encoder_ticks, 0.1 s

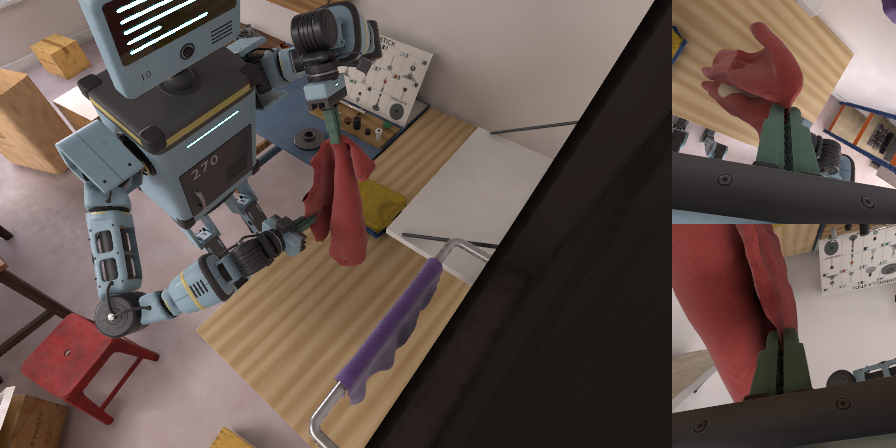R joints 67 39 -60 114 -78 38 -41, 421 17 1059, 4 96 -28, -100 4 -2, 2. L joints 125 30 -65 101 -85 100 -85, 462 93 1308, 39 -24 -89, 28 -89 36, 3. Torso joints 481. Base. Camera 862 -385 1854, -38 44 -81, 79 61 -4
2806,2493,1360,3346,1163,2476,1584,2,3474,2395,1305,3196,1082,3184,1079,3,481,0,0,2048

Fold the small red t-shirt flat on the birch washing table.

2867,2555,1353,3395,1117,2512,1687,0,3479,2399,1305,3199,1080,3185,1165,1,481,0,0,2048
